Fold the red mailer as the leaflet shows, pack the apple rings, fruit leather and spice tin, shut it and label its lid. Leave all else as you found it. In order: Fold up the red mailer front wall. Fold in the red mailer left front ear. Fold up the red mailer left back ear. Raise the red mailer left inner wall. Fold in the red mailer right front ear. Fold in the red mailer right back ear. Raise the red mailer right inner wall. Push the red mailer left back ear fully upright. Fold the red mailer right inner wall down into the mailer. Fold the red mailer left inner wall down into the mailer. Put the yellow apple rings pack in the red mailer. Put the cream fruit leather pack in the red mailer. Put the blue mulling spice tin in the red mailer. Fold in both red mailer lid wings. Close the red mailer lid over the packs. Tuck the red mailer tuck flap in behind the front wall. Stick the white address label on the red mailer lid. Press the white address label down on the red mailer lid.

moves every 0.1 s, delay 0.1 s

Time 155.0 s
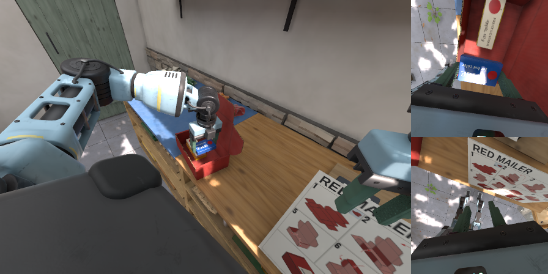C541 R556560274499600500595501470040e607537223 L499617362495600507588501548084e430541345 E543541

L503539505e514514503
L501536501
L500531500
L500528499
L500522500
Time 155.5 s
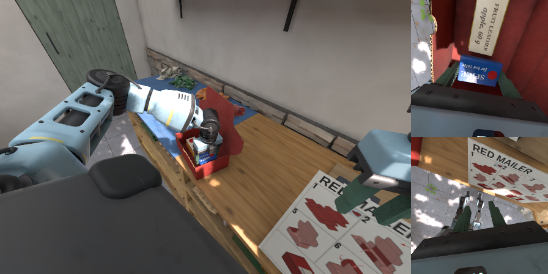C541 R556560274499600500595501470040e607537223 L500636364496600508588500548084e435549346 E543541

L500515500
L500508500
L500502500
hold
hold
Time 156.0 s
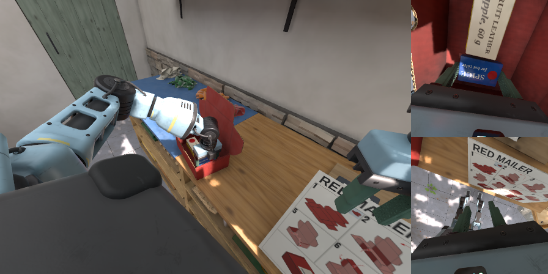C541 R556560274499600500595501470040e607537224 L500641364496600508588499548084e436550346 E543541

R509499509501513500460e503486492 L499501500499501501511
R517499518502527501500e504470485 L499500500
R522498522503533501500e502465484 L500496500
R522498522504532501500e500477490 L500488500
R521497522504532501500 L500473500
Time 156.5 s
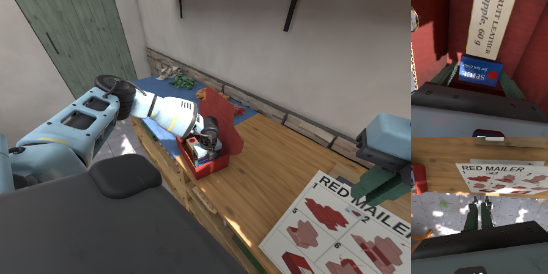C541 R565560283499600505574504433000e608526218 L500639364496600508588500547095e436550346 E543541

R521499521503532501500 L499461499
R521498521503532500500 L500452499
R522499521503532500500 L498452496500499500500e486479497
R521499521504532501500 L496452490
R521498521504532501500 L495454482498499499500
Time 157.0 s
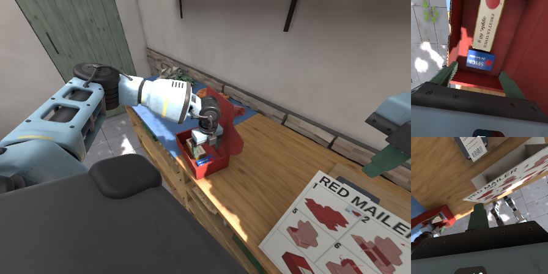C541 R577559295502599511517510402000e606524220 L499613361496600508588499548095e428540344 E543541

R521498521503532500500 L497459472495496497500
R522498522503532500500 L500465463493493495500
R521498521503532500500 L504473455490491493500
R522499521504532500500 L508479450488489492500e487496496
R522498521504532501500 L509482449487488491500e489496496
